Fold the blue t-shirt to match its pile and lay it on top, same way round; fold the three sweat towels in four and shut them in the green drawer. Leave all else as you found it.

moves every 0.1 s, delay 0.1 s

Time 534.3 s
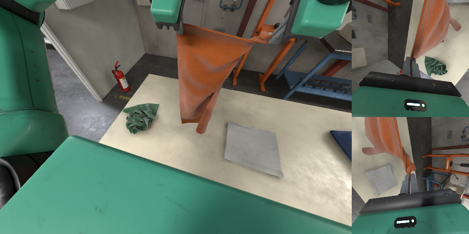C555 R557531332519576562522435573004e632505265 L500531349518577561477564427003e404514340 E517554

hold
hold
hold
hold
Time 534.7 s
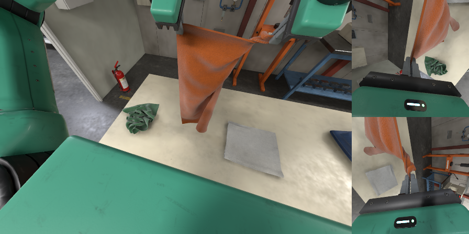C555 R557531332519576562522435573004e632505265 L500531349518577561477564427003e404514340 E517554

hold
hold
hold
hold
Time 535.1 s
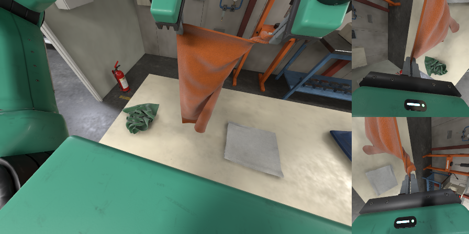C555 R557531332519576562522435573004e632505265 L500531349518577561477564427003e404514340 E517554

hold
hold
hold
hold
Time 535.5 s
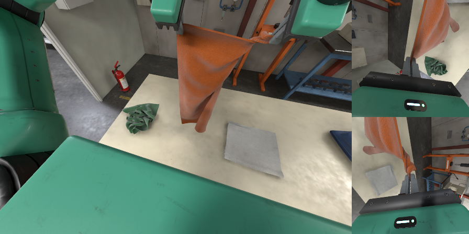C555 R557531332519576562522435573004e632505265 L500531349518577561477564427003e404514340 E517554

hold
hold
hold
hold
